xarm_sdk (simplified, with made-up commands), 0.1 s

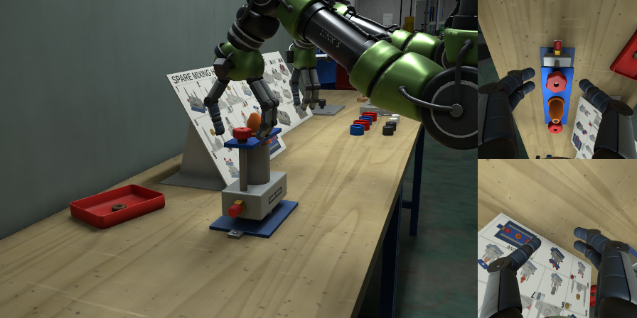R 615 -183 173, 0 0 -100, -86 52 0, 51, tips 0 -35 146, 12 33 147, -12 33 147. L 466 232 191, -1 -1 -100, 97 24 -1, 69, tips 0 43 145, 12 -42 147, -12 -43 146. Base. Camera -88 862 365, 64 -72 -26, -75 -66 -3
right.set_servo_cartesian([615.2, -183.5, 173.4, 179.8, -0.1, -121.2])
right.set_gripper_position(344)
right.move_thumb(0.0, -34.7, 145.7)
right.move_index(11.5, 33.5, 147.1)
right.move_middle(-11.5, 33.3, 147.1)
left.set_servo_cartesian([465.7, 232.1, 191.5, -179.6, 0.4, 103.8])
left.set_gripper_position(465)
left.move_thumb(0.0, 43.4, 145.4)
left.move_index(11.5, -42.2, 146.7)
left.move_middle(-11.5, -43.0, 146.5)
base.move(0.0, 0.0, 0.0)

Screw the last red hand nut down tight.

right.set_servo_cartesian([615.2, -183.6, 173.4, 179.8, -0.1, -121.2])
right.set_gripper_position(346)
right.move_thumb(0.0, -34.8, 145.7)
right.move_index(11.5, 33.6, 147.0)
right.move_middle(-11.5, 33.0, 147.1)
left.set_servo_cartesian([465.7, 231.8, 191.4, -179.6, 0.4, 103.8])
left.set_gripper_position(488)
left.move_thumb(0.0, 44.8, 145.3)
left.move_index(11.5, -44.4, 146.6)
left.move_middle(-11.5, -44.0, 146.6)
base.move(0.2, 0.0, 0.0)
